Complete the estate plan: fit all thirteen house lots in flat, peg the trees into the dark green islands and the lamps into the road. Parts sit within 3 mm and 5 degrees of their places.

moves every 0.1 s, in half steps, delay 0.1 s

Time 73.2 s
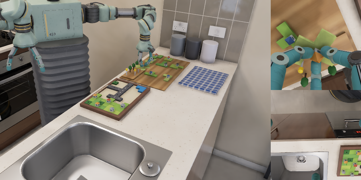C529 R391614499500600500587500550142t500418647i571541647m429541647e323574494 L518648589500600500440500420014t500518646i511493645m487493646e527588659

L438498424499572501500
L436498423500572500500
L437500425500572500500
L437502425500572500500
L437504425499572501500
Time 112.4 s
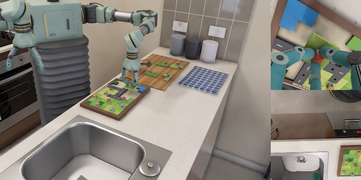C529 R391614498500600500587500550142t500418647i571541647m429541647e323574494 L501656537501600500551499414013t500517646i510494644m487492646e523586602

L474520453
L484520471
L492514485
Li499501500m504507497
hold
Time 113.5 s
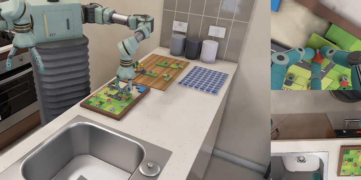C529 R391614498500600500587500550142t500418647i571541647m429541647e323574494 L497661528501600499551499414013t500517646i510494644m487493646e519588595

hold
L503500506513498502500
L504502510522496504500
L504502507520496504500
hold
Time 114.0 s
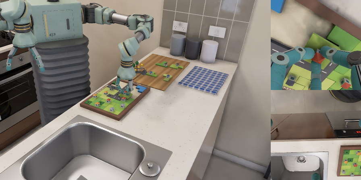C529 R391614499500600500587500550142t500418647i571541647m429541647e323574494 L498661530499600507552506415013t500517646i510494644m487493646e518588591

L500500503503498500500
L498502504
L498506504
L500510503
L497510500
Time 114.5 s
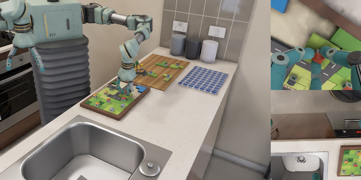C529 R391614499500600500587500550142t500418647i571541647m429541647e323574494 L498662530499600509553509416013t500517646i510494644m487493646e517588591

L497510500
L497506500
hold
hold
Lt500497499m504505497
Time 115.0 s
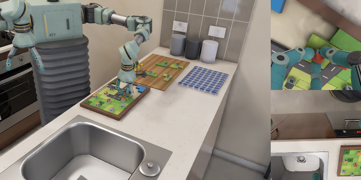C529 R391614499500600500587500550142t500418647i571541647m429541647e323574494 L498664529499600509553508416013t500516646i510494645m486492646e517589590

Lt500499500i500501500m501502499
L499500501t500501500i501500500m499500500
Lt500503500i502499500m498499500
Lt500504500i503498500m497499500
Lt500505500i504497500m496498500
Lt500508501i507496501m493497500
Lt500509502i507496501m493497500
Lt500509502i506497501m495497500
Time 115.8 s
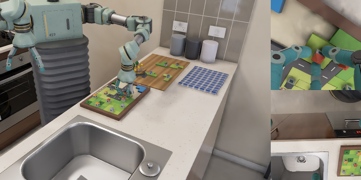C529 R391614499500600500587500550142t500418647i571541647m429541647e323574494 L497664529499600509553509416027t500522645i517490645m480489646e517589590

Lt500508502i503498501m499499500
Lt500507503i502499501
Lt500506503
Lt500506503
hold
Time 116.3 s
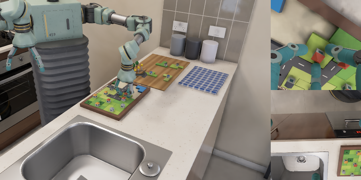C529 R390614499500600500587500550142t500418647i571541647m429541647e323574494 L497664529499600509553508416033t500526646i520488646m478488646e517589590

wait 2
L500500506
L500486506t500503501
L501468507
L512454522t500499500
L523450544t500495499
L542456578
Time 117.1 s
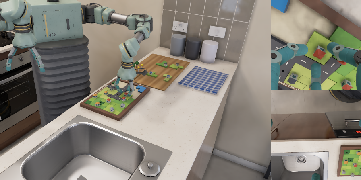C529 R391614498500600500587500550142t500418647i571541647m429541647e323574494 L499658531499600509553508416035t500529648i520488646m479488646e519585594

L556464606497500500500
L571472625
L577480635497500500500
L579486640497500500500
L577490641497502500500
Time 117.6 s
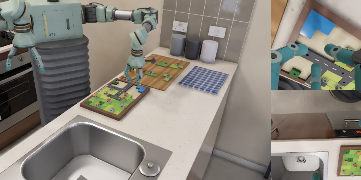C529 R391614499500600500587500550142t500418647i571541647m429541647e323574494 L513652555499600507553507416033t500525647i520488646m479488646e528581623

L576492639497502500500
L576494639497500500500
L577496638
L577500641499500499500
L577502638497500500500
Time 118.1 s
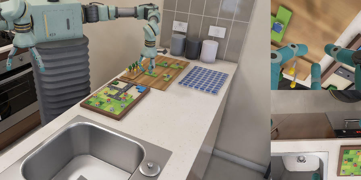C529 R391614499500600500587500550142t500418647i571541647m429541647e323574494 L531651585499600505553504415033t500525647i521488646m479488646e527584656

L577504638496500498500
L577506638
L574508638497500497500
L569510629
L564512618499502499500e465520559
